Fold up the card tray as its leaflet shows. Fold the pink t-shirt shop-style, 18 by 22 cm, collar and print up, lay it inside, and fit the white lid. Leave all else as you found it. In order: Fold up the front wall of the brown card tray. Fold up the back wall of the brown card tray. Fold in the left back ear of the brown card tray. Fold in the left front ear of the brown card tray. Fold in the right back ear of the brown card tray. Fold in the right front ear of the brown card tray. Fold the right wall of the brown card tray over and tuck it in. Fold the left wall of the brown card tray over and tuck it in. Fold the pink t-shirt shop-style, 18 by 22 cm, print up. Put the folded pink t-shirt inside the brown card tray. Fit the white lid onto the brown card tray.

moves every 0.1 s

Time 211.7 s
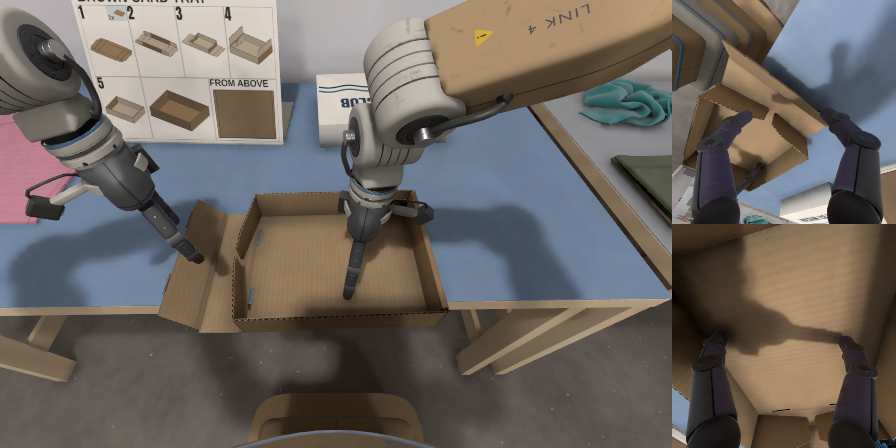C552 R509604316493600502477500403126t500425647i500574646e558505295 L445583310520598499434515573086t500553647i500451648e388504281 E500552

Ri500491504 L491496499498486495500t500496499i500504499
L491497498498487495500t500501499i500497498
Rt500508503 L492499498497489495500t500496499i500506499
L493500499496490494500t500501499i500496499
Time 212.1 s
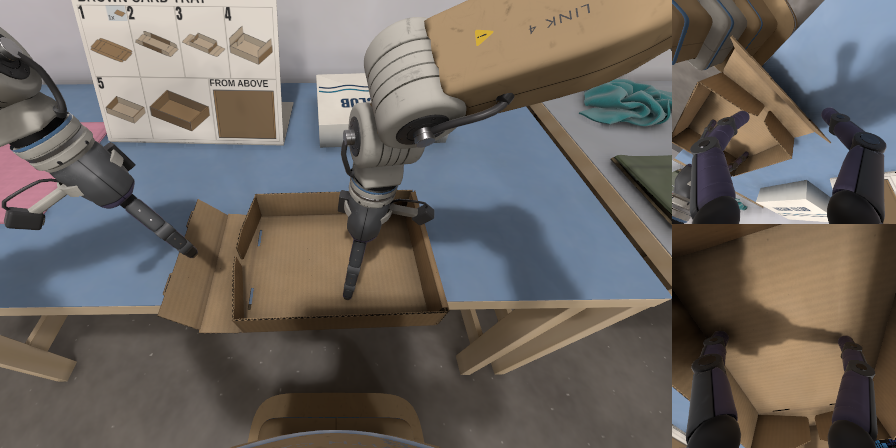C552 R509604316493600501477500403126t500425647i500574647e558505295 L441583310528596499423523559084t500552646i500451647e380507276 E500552

Rt500507502i500491503 L493501500496491494500t500499500i500499500
L493501499496491494500t500496500i500505500
L493502499496491493500t500495500i500504500
L493502499496492493500t500491500i500512500
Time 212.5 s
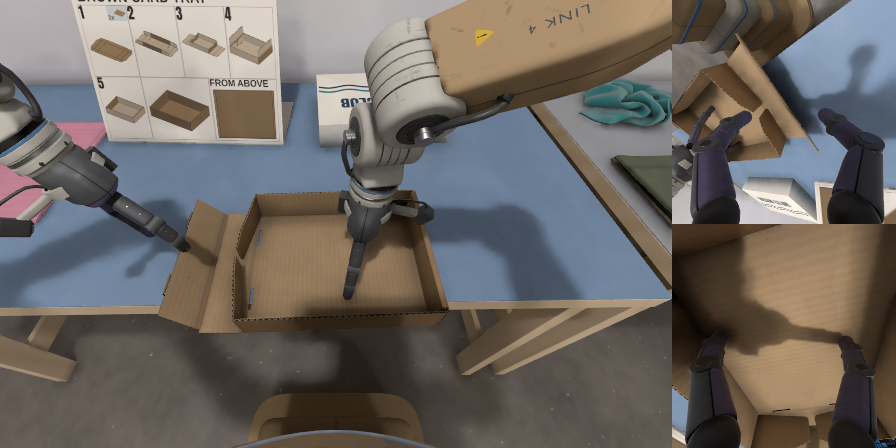C552 R509604316493600501477500403126t500425646i500574647e558505295 L438584310538592498419535547077t500548646i500454647e374513272 E500552

L493501499496492494500t500497500i500503500
Ri500491502 L494501499495491493500t500499500
Rt500507502 L494502499495491493500t500499500i500500499
L493502499496491493500t500498500i500501500
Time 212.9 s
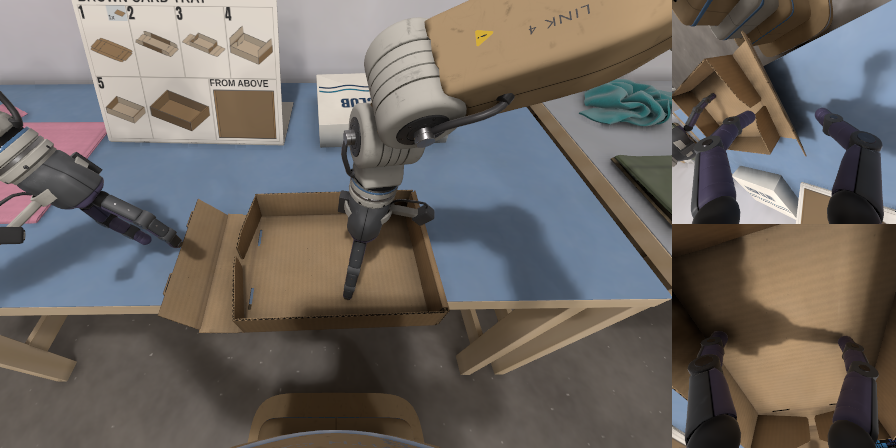C552 R509604316493600501477500403126t500425646i500574646e558505295 L435585310548588497418546533070t500544646i500458646e370517268 E500552

Rt500507503 L493501499496491494500t500495500i500504500
L493502499495492493500t500499500i500502500
L494502499496492493500t500492499i500513498
Ri500492503 L494502499496491494500t500495500i500504500
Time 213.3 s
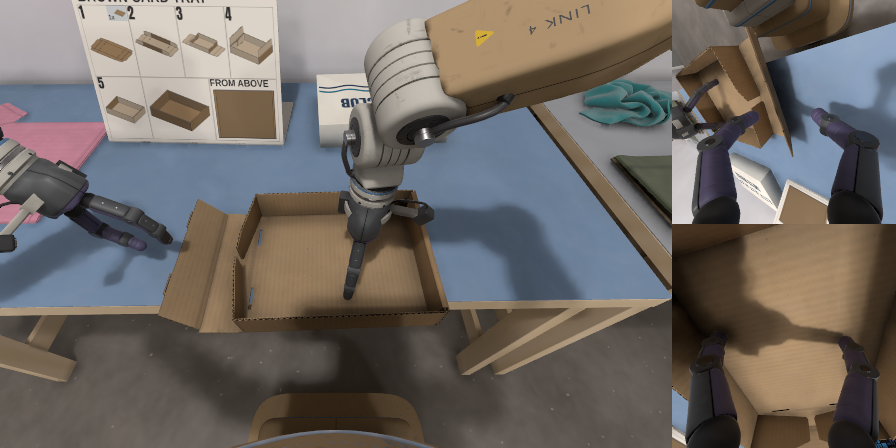C552 R509604316493600501477500403126t500425646i500574646e558505295 L432586310557582498419556519056t500538646i500466646e366522263 E500552

L493501498496491494500t500495500i500504500
L493501499496492493500t500497500i500503500
Ri500492504 L494503499496492493500t500492499i500513498
L495506499496493493500t500497500i500504500
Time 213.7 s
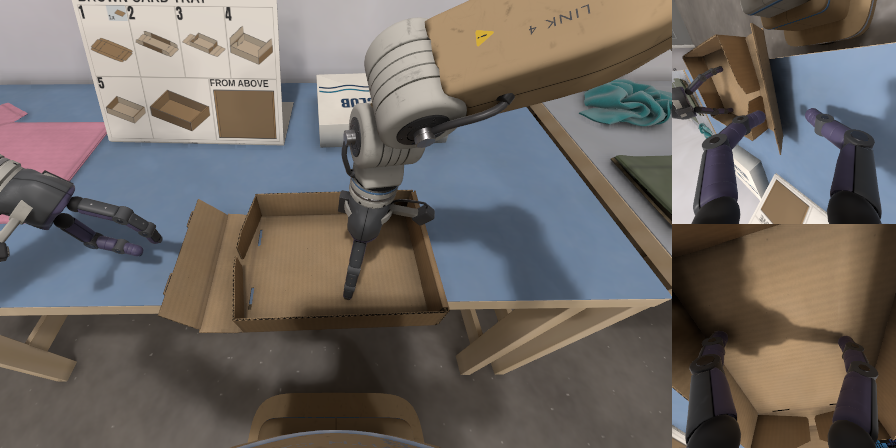C552 R509604316493600501477500403126t500425646i500574647e558505295 L429588310565576501424565505042t500532645i500473645e362527258 E500552

L496508499496494492500t500489498i500515497
L498513499497496491500t500498501i500498502
L500516499499497491500t500495499i500507499
L501514499499498493500t500501501i500495502
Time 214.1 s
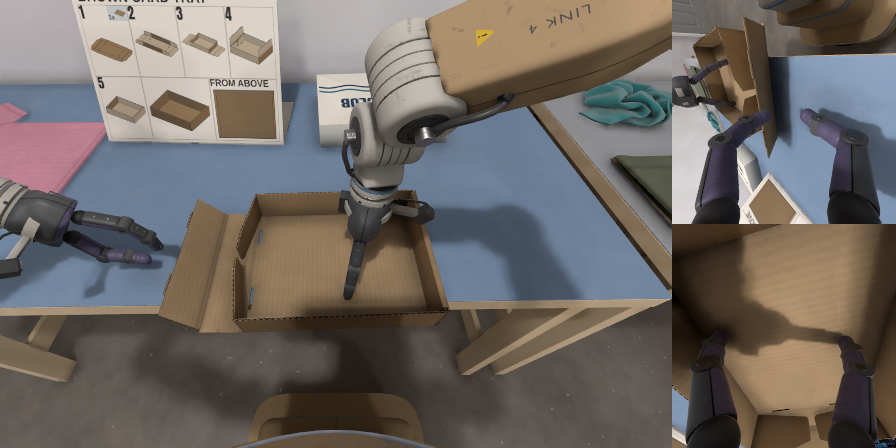C552 R509604316493600501477500403126t500425646i500574647e558505295 L428594310574567502433574498032t500526645i500478645e361532255 E500552

Ri500492502 L501510499500499495500
L502505499500500497500
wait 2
Rt500506502
hold
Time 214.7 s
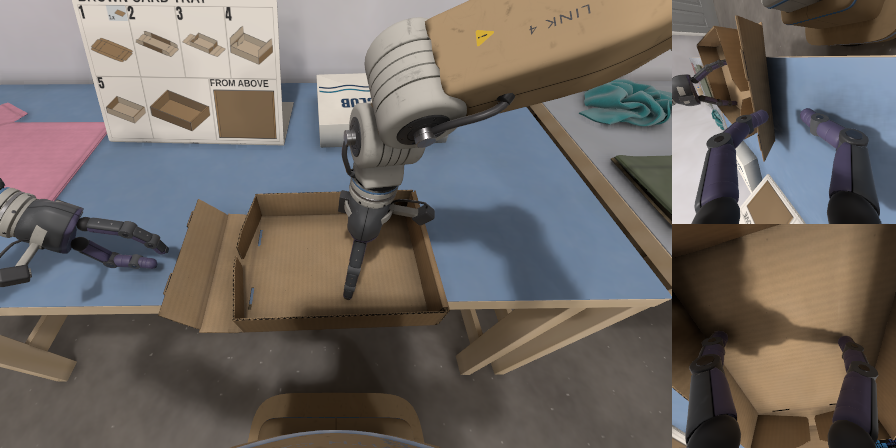C552 R509604316493600501477500403126t500425646i500574646e558505295 L428596310577564502436577498037t500527646i500473647e361533254 E500552

hold
L503499499
L506499499500499501500
Ri500493503 L509500500500499502500
L512500500501499502500
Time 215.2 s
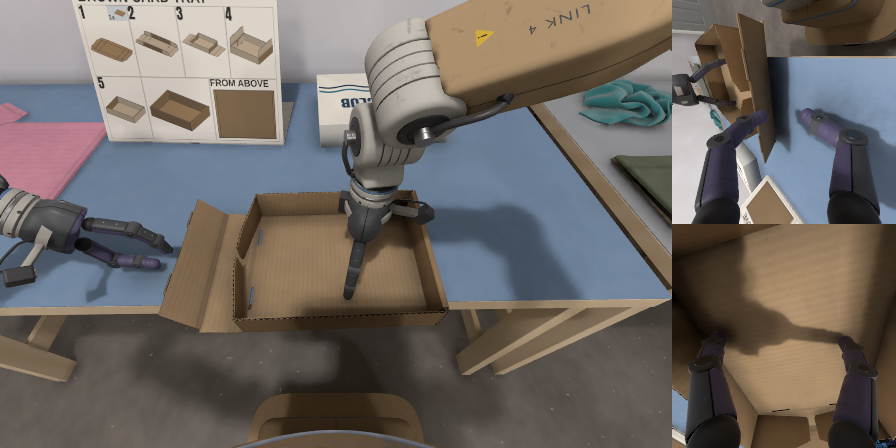C552 R509604316493600501477500403126t500425646i500574647e558505296 L430596310576565502435576497037t500527646i500473647e361533255 E500552

L513500500501499502500
L513499499
L513499499
L513499499e502496506
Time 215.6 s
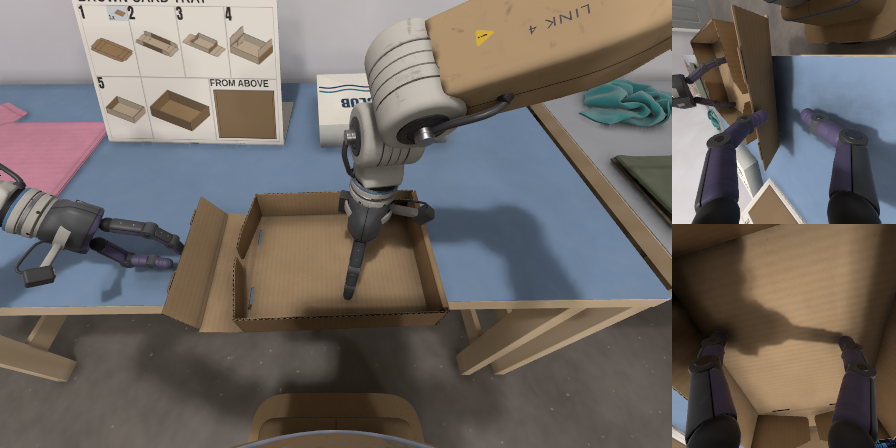C552 R509604316493600501477500403126t500425646i500574647e558505295 L435597310574567503433575497037t500527646i500474647e362533257 E500552

L512498499i500499500
L512498500
L513498500
Ri500493502 L513498500
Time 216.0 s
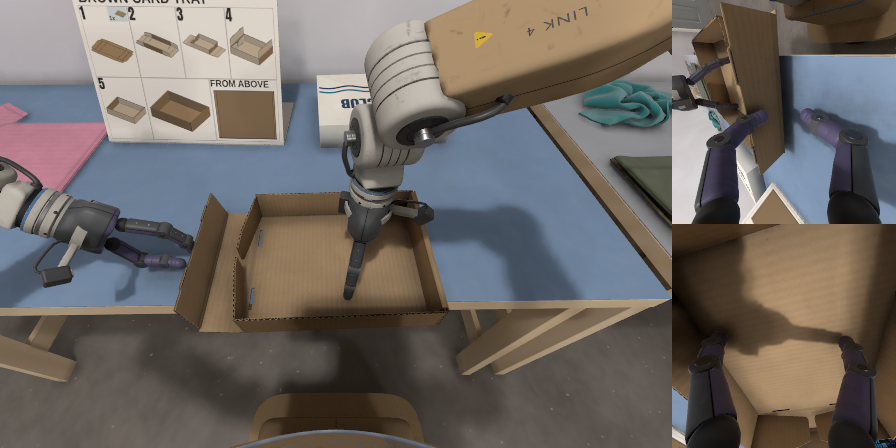C552 R509604316493600501477500403126t500425646i500574647e558506296 L440597310575567503433575497037t500527646i500474647e363532259 E500552

L513498499500500499500
L513497499i500498500
L513496500500500499500
L512496500500500499500
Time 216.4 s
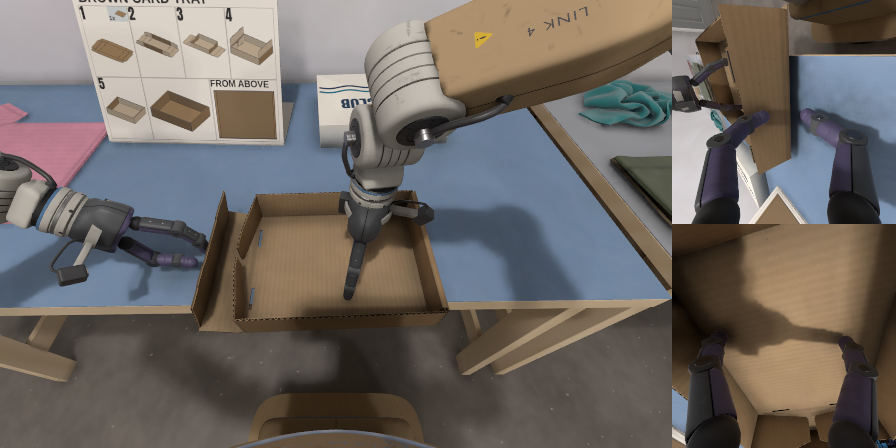C552 R509604316493600501477500403126t500425646i500574646e558506296 L445596310575566503434575497035t500527646i500475646e364533261 E500552

L512496500i500496501
L513496499500500499500
L513496499i500494502
L513497500
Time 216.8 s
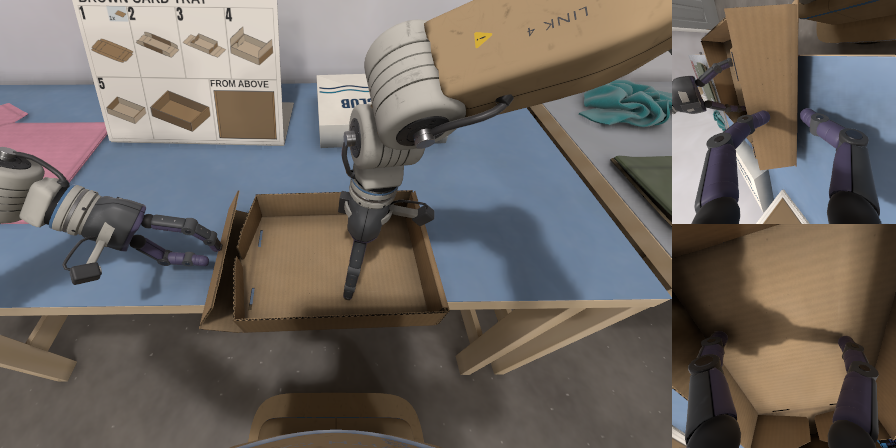C552 R509604316493600501477500403126t500425646i500574646e558506296 L450595310576565503436576497035t500527646i500476645e365532264 E500552

L511498500i500493502
L508498499
Rt500507503 L505499499
hold
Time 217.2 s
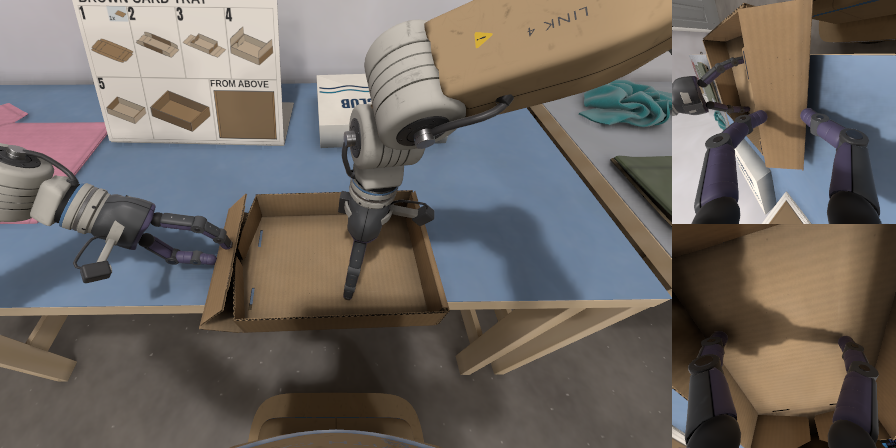C552 R509604316493600501477500403126t500425646i500574646e558506296 L453594310576564503436576497039t500528646i500472647e366532265 E500552

hold
Rt500507502
Ri500494503 L500500499500500498500i500499500
L499501499501501496500t500496499i500506499
L497502499501501495500t500492498i500512497
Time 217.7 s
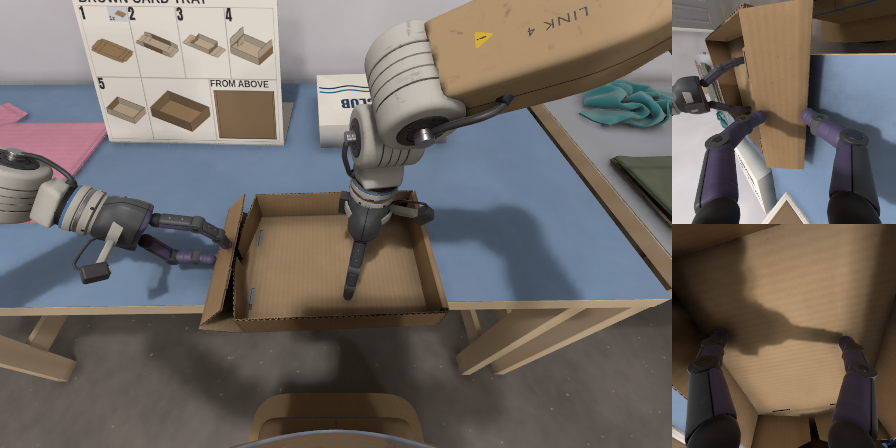C552 R509604316493600501477500403126t500425646i500574647e558506296 L452595310578562503438578498038t500528646i500473646e365533264 E500552

Ri500493503 L496502499500500495500
L497503499500500494500t500495499i500506499
L498503499500500493500t500499500i500499501
L499504499500500492500t500506502i500489503
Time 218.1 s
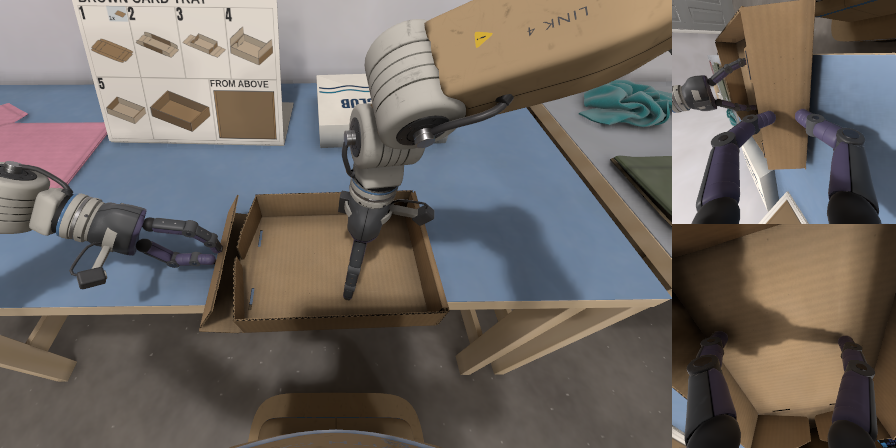C552 R509604316493600501477499403126t500425646i500574647e558506296 L451596310584555503445584498022t500521644i500482644e364536262 E500552

Rt500507503i500493502 L501505499501500493500i500487504
L503504499501500495500t500507502i500486503
L506501499t500506501i500489502
Ri500494502 L509499499t500505501
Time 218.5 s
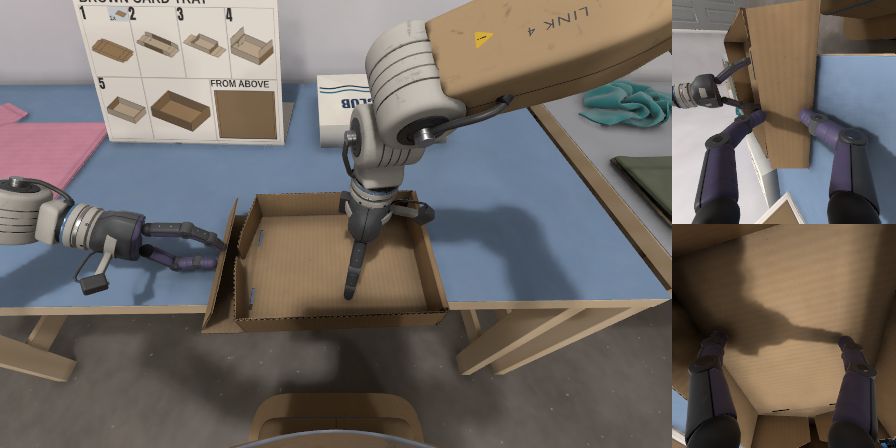C552 R509604316493600501477499403126t500425646i500574647e559506296 L451597310587549503451587498041t500527646i500469647e364538261 E500552

L510497499500500501500t500503501i500498500
L500499499500500500500i500504499
Lt500498501i500506499
Lt500498501
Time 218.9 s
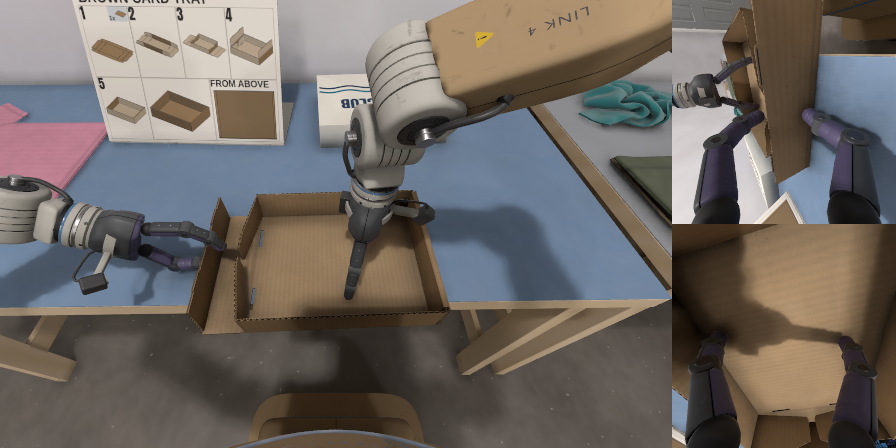C552 R509604316493600501477500403126t500425646i500574647e558506296 L450597310587550503450587498043t500530646i500470647e363538261 E500552

Lt500498501
hold
hold
Rt500508503 Lt500499500
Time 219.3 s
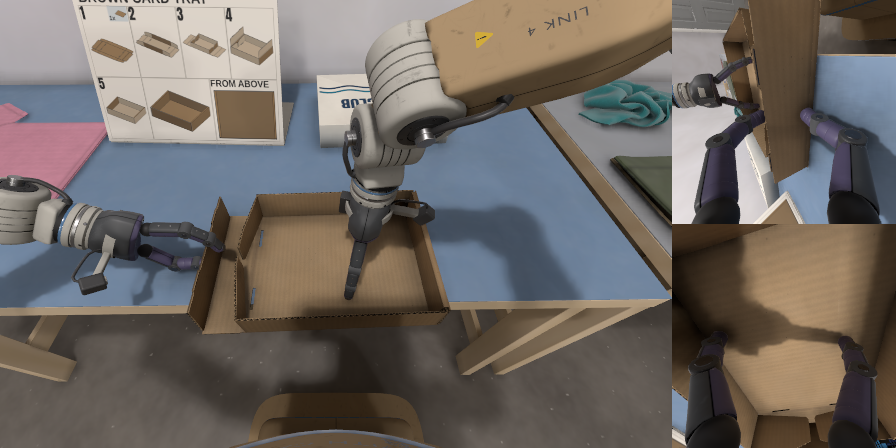C552 R509604316493600501477500403126t500425646i500574647e559506296 L450597310587549504451587498039t500528647i500472647e363538261 E500552

Lt500501500i500499500
Ri500494502 L502498497
L501498494t500505500i500497500
L499498490
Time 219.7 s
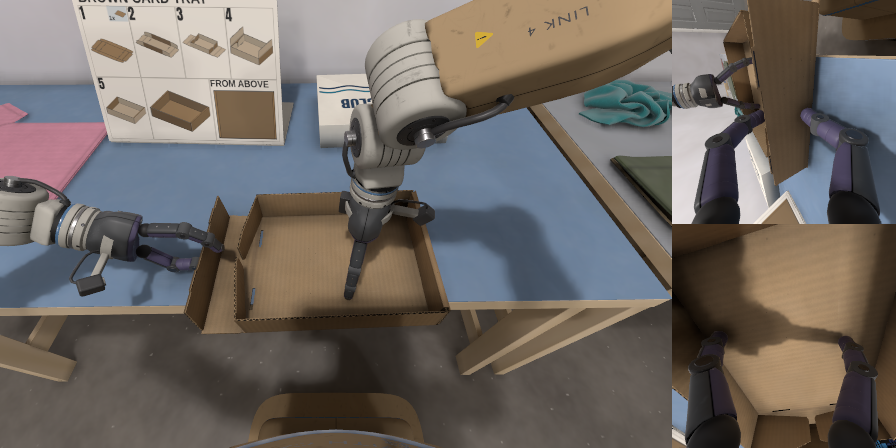C552 R509604316493600501477500403126t500425646i500574646e558506296 L450597309587549504451587498041t500529646i500471647e363538260 E500552

L497497489500500499500t500507500i500496500
L496496489
L496496489500501499500t500505500i500495500
L498496488t500502500
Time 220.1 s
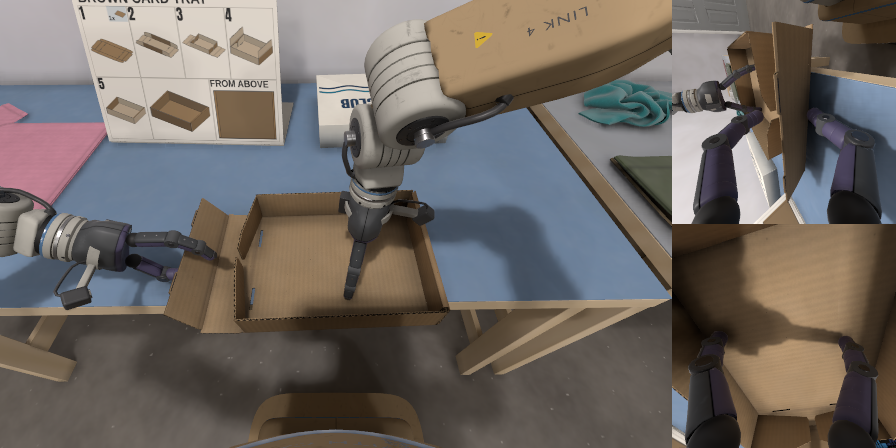C552 R509604316493600501477500403126t500425646i500574646e558506296 L448596305588548503452588498052t500536646i500467647e361538255 E500552

L500497487t500503500i500495500
L501497487i500496500
L502497486500500499500t500504500i500495500
L502497486i500496500
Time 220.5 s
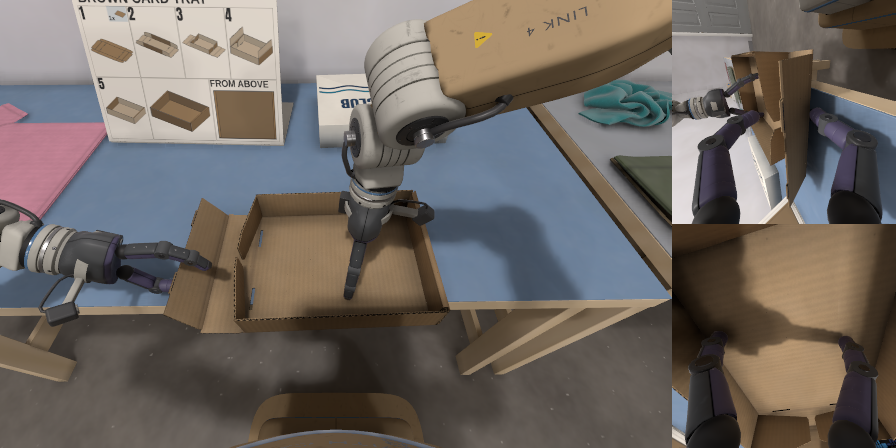C552 R509604316493600501477500403126t500425646i500574646e558506296 L448595299588548503453588498061t500539646i500462647e359538251 E500552

L502497486t500504500i500495500
L503497486t500503500
L503497486t500505500i500495500
Ri500494503 L503498487
